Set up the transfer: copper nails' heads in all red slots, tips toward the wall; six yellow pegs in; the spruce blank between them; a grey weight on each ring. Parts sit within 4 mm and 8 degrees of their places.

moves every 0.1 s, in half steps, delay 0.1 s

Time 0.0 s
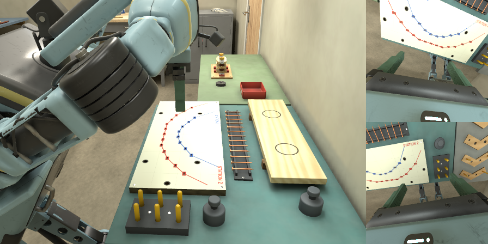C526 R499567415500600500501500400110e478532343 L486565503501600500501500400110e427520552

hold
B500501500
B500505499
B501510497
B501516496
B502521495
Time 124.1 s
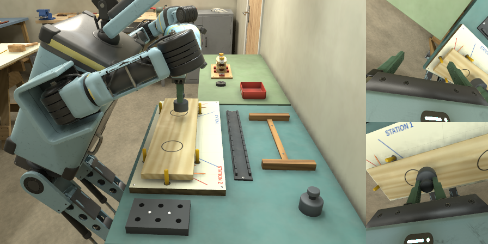C526 R496608518500600500491500400030e499545444 L504596590500600500528499404110e454569642

R494516543e499514545
R499518521e500510520
R502512504e501506506
R500502500e501502497
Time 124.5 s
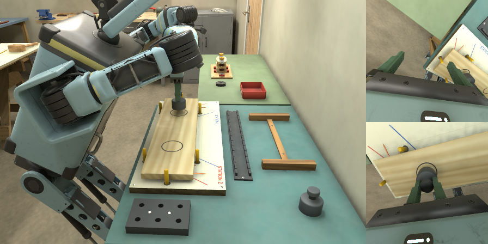C526 R495613527500600500493500400030e499548451 L504596590500600500528499404110e454569642

R500496500
R500494500
hold
hold
R499502498
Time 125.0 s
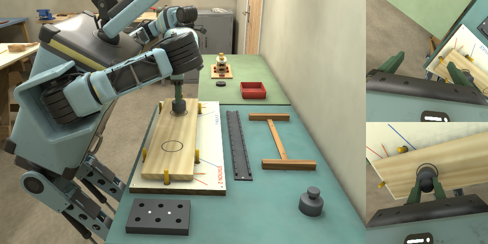C526 R495614527500600500493500400030e499549451 L504596590500600500528499404110e454569642

R496512497
R497512499
R499504498
R499498498
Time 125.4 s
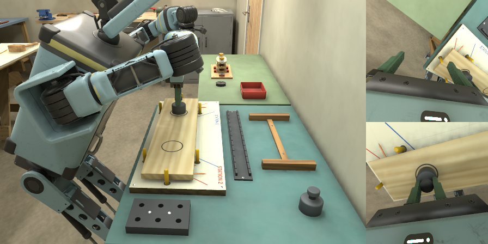C526 R495617527500600500493500400030e500550451 L504596590500600500528499404110e454569642

R500504500500500500533
hold
hold
hold
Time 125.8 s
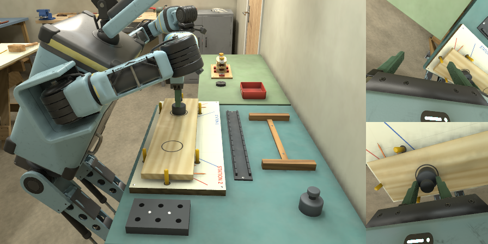C526 R495618527500600500493500400059e500551451 L504596590500600500528499404110e454569642

R499498498
R497488499
R499472498
R508456489e493474486
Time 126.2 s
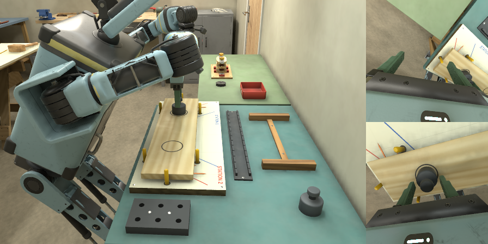C526 R494616526500600500493500400063e500549450 L504596590500600500528499404110e454569642

R518446474
R536460445499502498500
R554482422501502497500
R562496411501502497500
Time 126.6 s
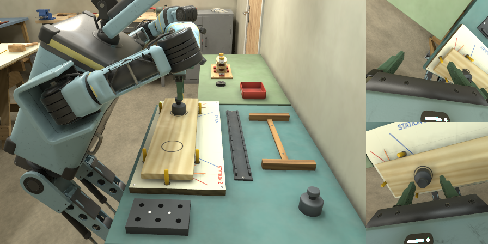C526 R500607518501600500493500400063e500545439 L504596590500600499528499404110e454569642

R563500408499502498500
R563500408498504496500e493500419
R563500408498504496500
R563498408498504496500
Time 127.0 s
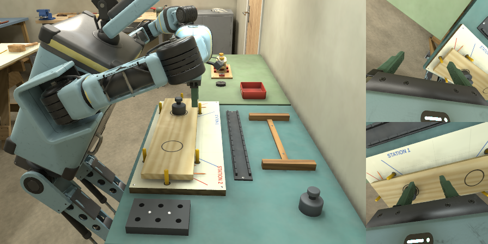C526 R514606498503600500490500400063e499546420 L504596590500600499528499404110e454569642

R561500409498504496500
R561500409498504496500
R561500409500504496500
R564500410499504494500e478504444
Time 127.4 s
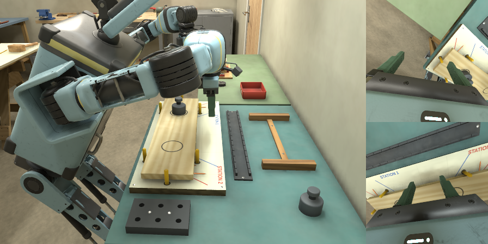C526 R527606478506600499488500401063e495550405 L504596590500600499528499404110e454569642

R562500411497504495500
R562498411498504496500
R562500411498504496500
R563500408499504494500
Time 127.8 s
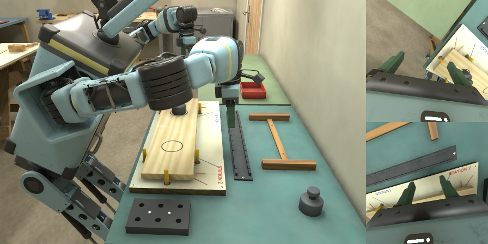C526 R541606457509600498485500401063e491552395 L504596590500600499528499404110e454569642

R563500408499504494500
R563500408498504496500
R562500411498504496500e491506485
R562500411500504496500
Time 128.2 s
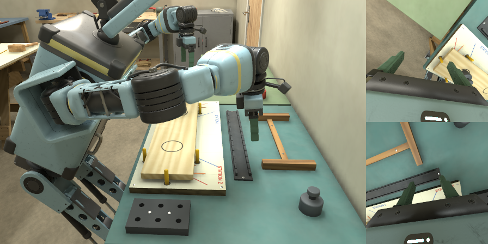C526 R555607437512599498482500402063e488555390 L504596590500600500528499404110e454569642

R564498410499504494500
R563500408
R561502409498504496500
R562512411498504496500
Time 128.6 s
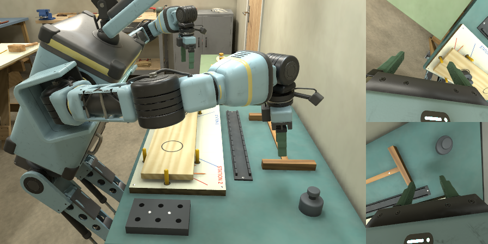C526 R568607417514599497479500402063e489558390 L504596590500600500528499404110e454569642

R557524420498502496500
R544540439498502496500
R529552462
R514548482
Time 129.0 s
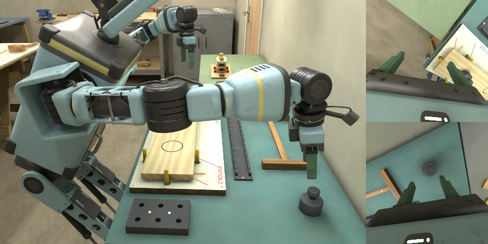C526 R579613401516599496477500403063e494564395 L504596590500600500528499404110e454569642

R506536495499500498500
R502522499
R500510500
hold
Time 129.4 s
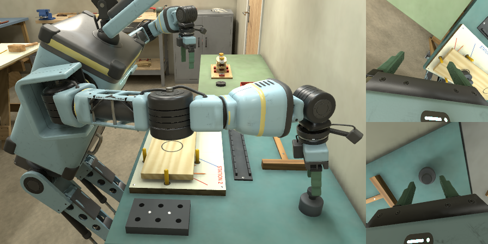C526 R580620400517599496477500403063e494567395 L504596590500600500528499404110e454569642

R499502503
hold
R500500500
R502500499
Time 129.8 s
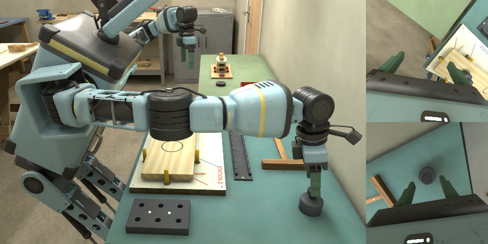C526 R580620400517599496477500403063e494567395 L504596590500600500528499404110e454569642

R506500499
R511502499
R508514498
R504526498
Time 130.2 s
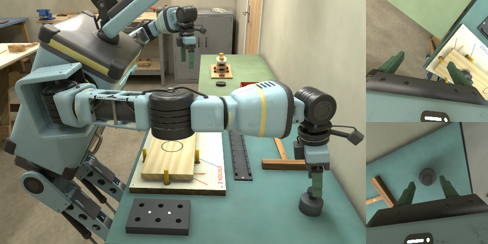C526 R581621400517599496477500403063e495568397 L504596590500600500528499404110e454569642

R500534500
R500534500
R500528500
R500516500
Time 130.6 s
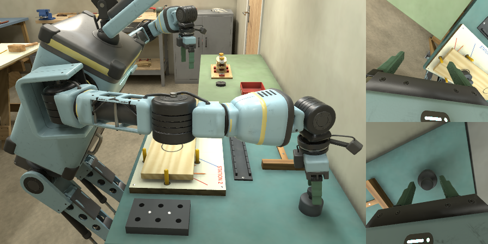C526 R582628399517599496477500403063e496571397 L504596590500600500528499404110e454569642

R500508500
hold
hold
R500500500500500500460
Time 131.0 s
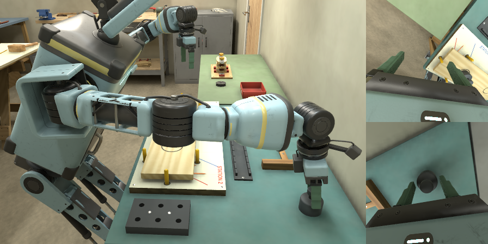C526 R582630399517599496477500403063e496572397 L504596590500600500528499404110e454569642

R500500500500500500460
R500500500500500500460
R500500500500500500460
R500500500500500500469
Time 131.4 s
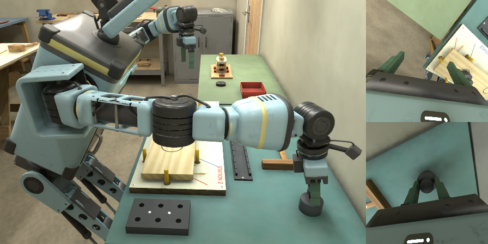C526 R582630400517599496477500403030e496572397 L504596590500600500528499404110e454569642

R500500500
hold
R500496500
R500492500
R500482500
R498468501
R499444503
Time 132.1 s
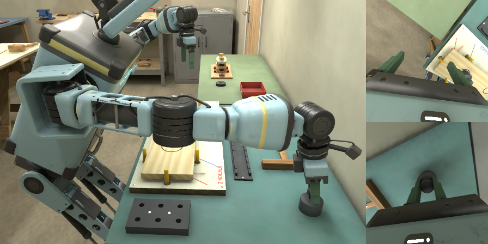C526 R582629399516599496477500403030e495571397 L504596589500600500528500404110e454569642

R494426505
R475408518e479446474
R454412533500496500500e465444459
R433436545e456460445
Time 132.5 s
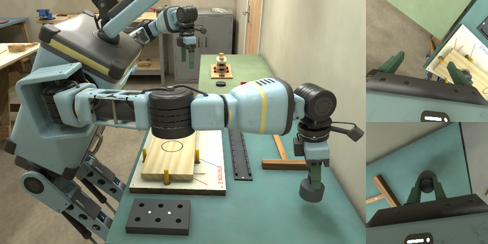C526 R578613402517598496478500403030e491561392 L504596589500600500528500404110e454569642

R418468552500496500500e455476442
R416480557502496499500e453480447
R409494561501496502500e460488457
R408494563500494500500e463488464
